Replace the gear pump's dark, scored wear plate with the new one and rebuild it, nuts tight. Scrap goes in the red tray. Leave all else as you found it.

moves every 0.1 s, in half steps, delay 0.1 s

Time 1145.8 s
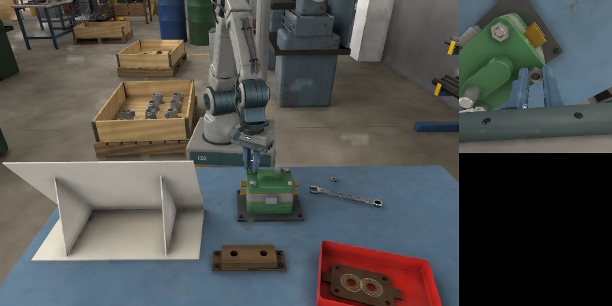C530 R514630452500600500436500577016e501521524

R497500500499622501500
R497500500499622501500
R497500500500622500500
R497500500500620500500
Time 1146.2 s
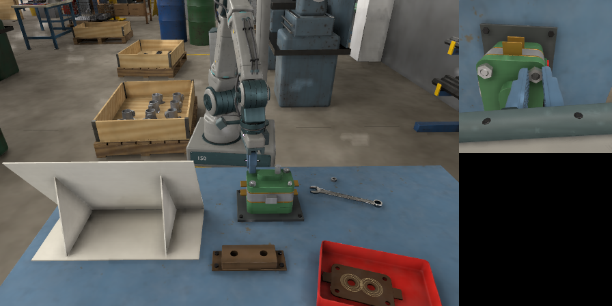C530 R514630452499600500507500600016e503522525

R497500500500620500500
R497500500500622500500
R497500500499596501500
R497498500499550501500
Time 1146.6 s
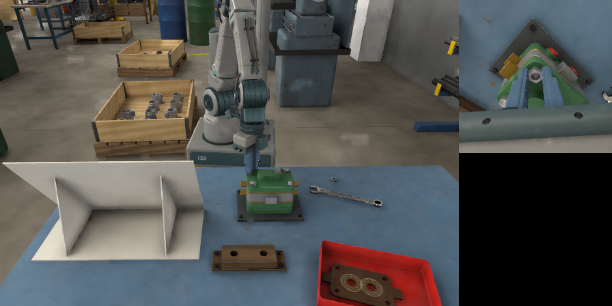C530 R514630452499600499580501560016e505522525

hold
hold
R497498500500498500500
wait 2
R497498500500498500510
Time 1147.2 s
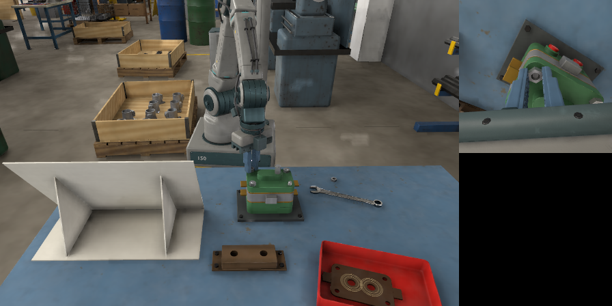C530 R514630452500600499581501558016e505522525

R497498500500498500508
hold
hold
R503500500500474500500
